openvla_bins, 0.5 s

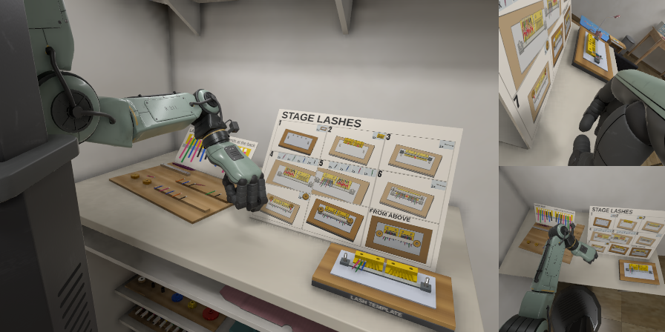R -12 104 739, 0 95 32, 72 22 -66, 0, tips 22 43 129, 24 70 131, 8 52 89, -13 48 79. Base. Camera 384, 3 -95 -32

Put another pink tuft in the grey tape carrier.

44 105 188 125 136 129 0 128 128 128 128 128 128 128 128 128 128 128 128 128 128 128
